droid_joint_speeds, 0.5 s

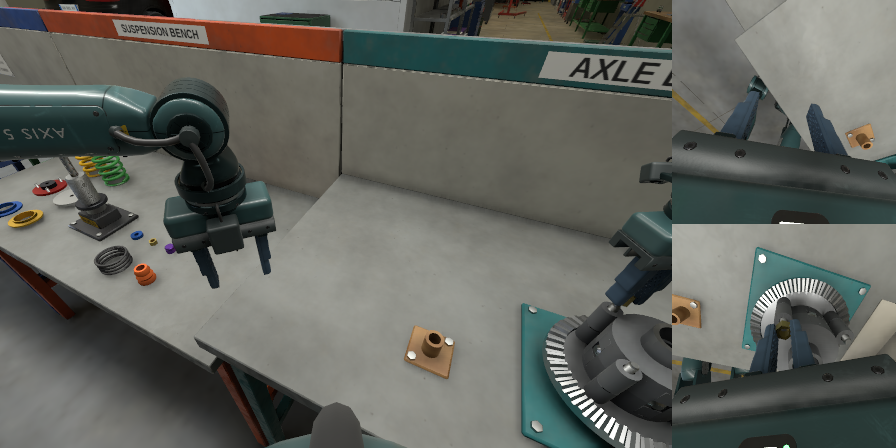R joints 117 84 -108 119 -83 96 -149, 353 -380 157, 0 1 -100, 6 -100 -1, 16. L joints 110 40 -101 117 -76 85 -85, 386 133 164, 0 0 -100, 36 -93 0, 58. Torso joints 356. Base. Camera 114 0 473, 77 0 -64, 0 -100 0

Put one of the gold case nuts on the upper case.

[-0.06, 0.00, -0.03, 0.01, -0.05, -0.07, 0.01, 1.00, 0.00, 0.00, 0.00, 0.00, 0.00, 0.00, 0.00, 0.47, 0.000, 0.000, 0.000, 0.000]
